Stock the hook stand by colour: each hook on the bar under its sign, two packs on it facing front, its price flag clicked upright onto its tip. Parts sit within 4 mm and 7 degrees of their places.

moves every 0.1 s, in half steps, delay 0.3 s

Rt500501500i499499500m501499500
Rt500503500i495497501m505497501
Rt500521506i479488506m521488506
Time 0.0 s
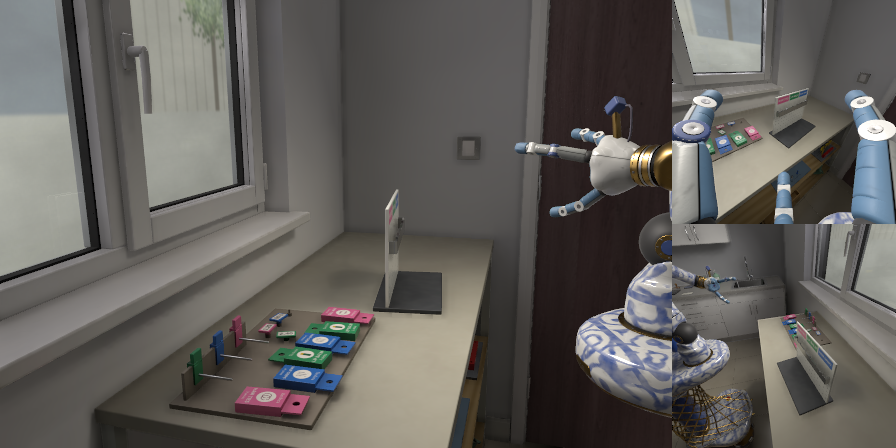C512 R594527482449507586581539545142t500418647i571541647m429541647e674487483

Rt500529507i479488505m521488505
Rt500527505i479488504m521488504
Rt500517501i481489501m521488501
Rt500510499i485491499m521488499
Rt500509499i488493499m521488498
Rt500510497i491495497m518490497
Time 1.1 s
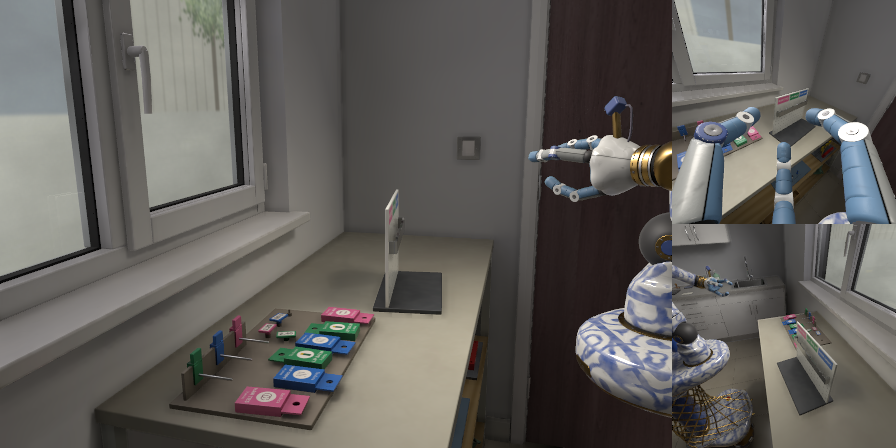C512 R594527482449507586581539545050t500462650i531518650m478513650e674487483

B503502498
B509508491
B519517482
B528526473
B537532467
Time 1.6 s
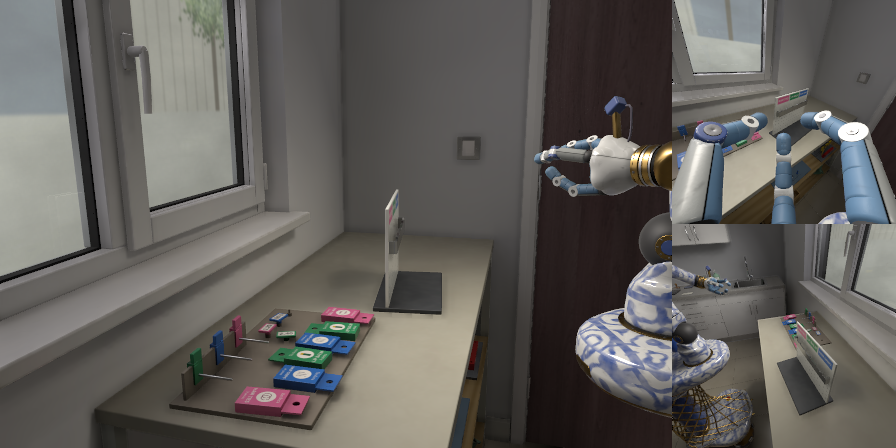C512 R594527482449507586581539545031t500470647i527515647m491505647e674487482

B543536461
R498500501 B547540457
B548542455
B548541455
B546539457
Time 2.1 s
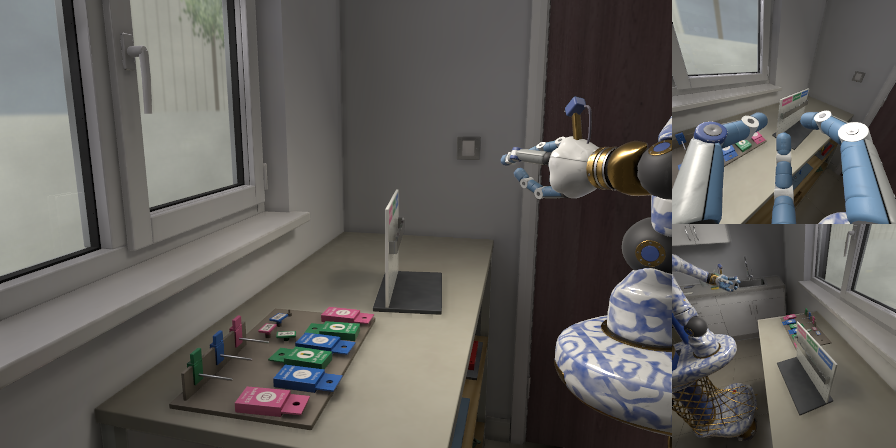C512 R576527477458507590585539537031t500470647i527515647m491505647e656487470

B542536461
B535531468
B527523475
B518515483
B508507492
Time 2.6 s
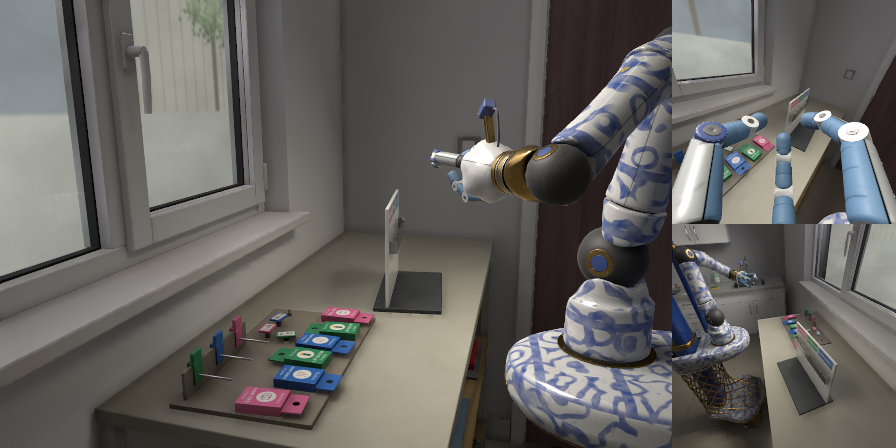C512 R548528474473507596589539523031t500470647i527515647m491505647e626487454

hold
hold
hold
hold
hold
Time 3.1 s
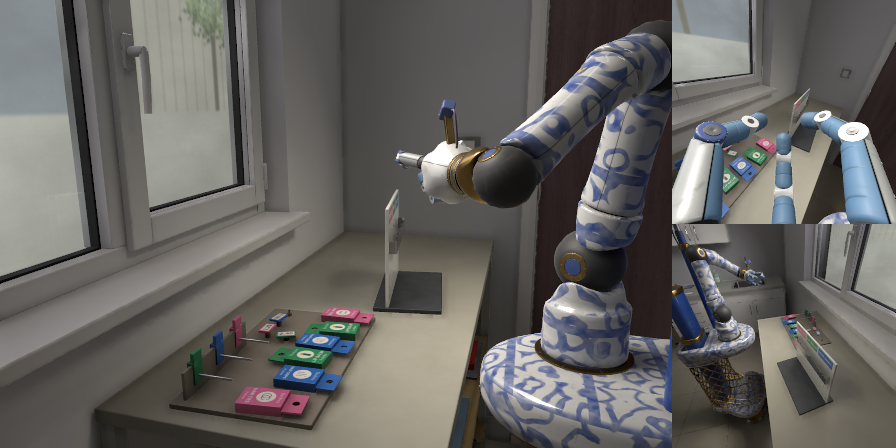C512 R538527474478507597590539518031t500470647i527515647m491505647e615487450

hold
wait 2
R498504501497500499500
R491516505488498500500
R482536509477496500500e493496516
R471558510462494499500e491494520
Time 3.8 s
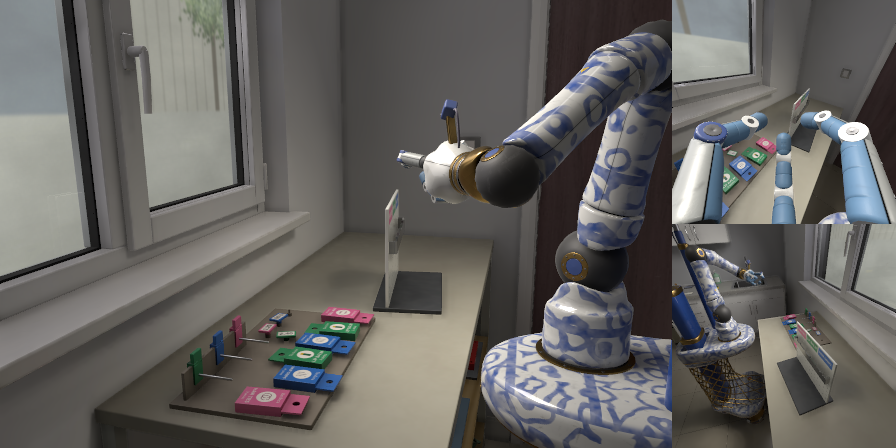C512 R538527474478507597590539518031t500470647i527515647m491505647e615487450

R464580505449494500500e483492531
R454598497434494502500e473490544
R448614480421496505500e468490552
R444622457410500509500e460492554
R438622435401508513500
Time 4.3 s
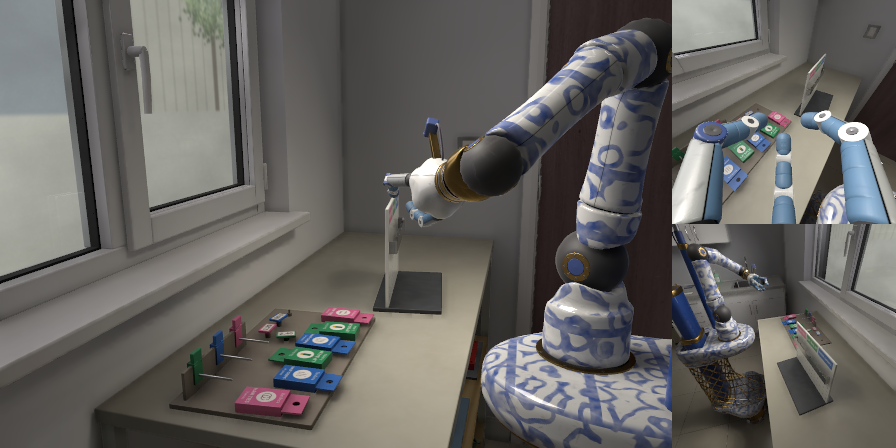C512 R532543475474536590590543509031t500470647i526515647m491505647e613485455

R428614415394516517500
R418596402390526519500e444504550
R406576398388536523500e439510546
R391554407390548526500e433514540
R377536431396558529500e429520538
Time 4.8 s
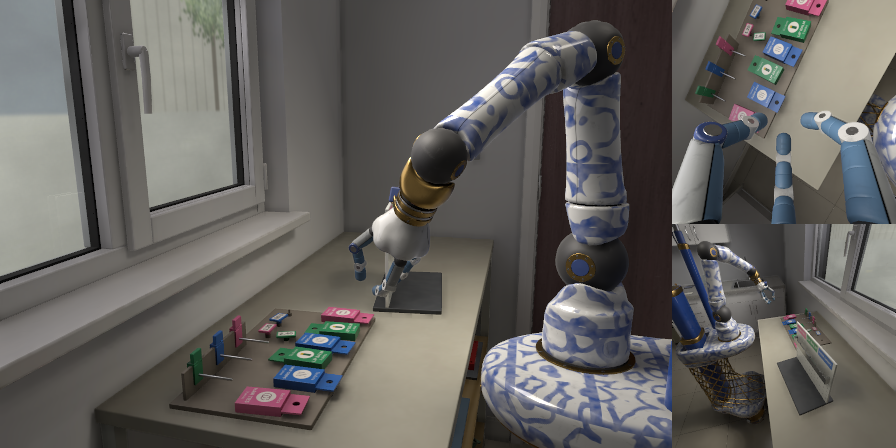C512 R516574459470588537583543464031t500470647i526515647m491505647e600484470

R365524464406568530500e424524533
R360522504416576531500e423530527
R364524546428580531500e423534520
R375530584442582532500e426538512
R393534610456580531500e429538505
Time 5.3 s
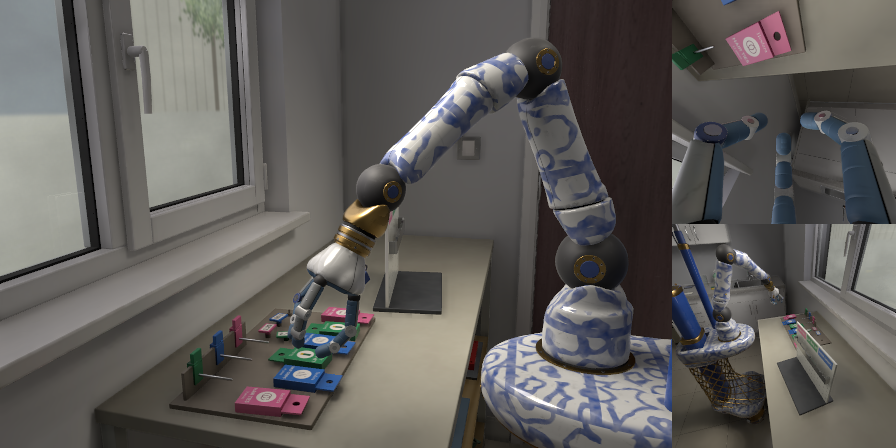C512 R484586440449582476542499409031t500470647i526515647m491505647e581488480

R415536627469576530500e435538497
R439532632481570530500e444538492
R462528628489562528500e451536488
R481522616497554525500e459530485
R493514597501544521500e466526486
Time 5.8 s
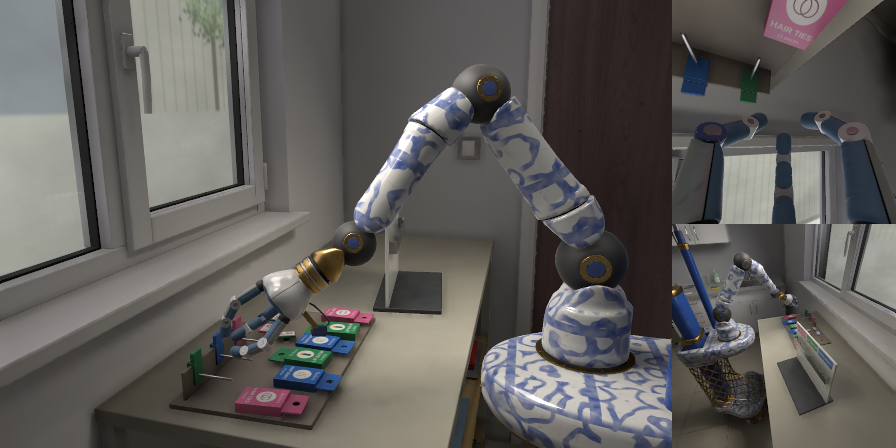C512 R456594466417555493482462409031t500470647i526515647m491505647e563498483

R497510574503532517500e474520488
R501504548503522512500e482514490
R501502525e491508493
hold
hold
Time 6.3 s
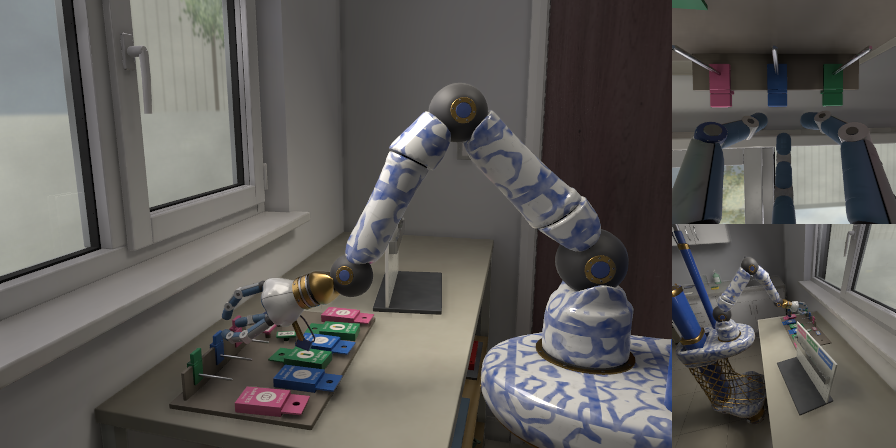C512 R452598492411539525457454422031t500470647i526515647m491505647e553505481

hold
R487510501501498497500
R474520504501496495500
R466524506501496495500
R470520504501496497500
R474514504
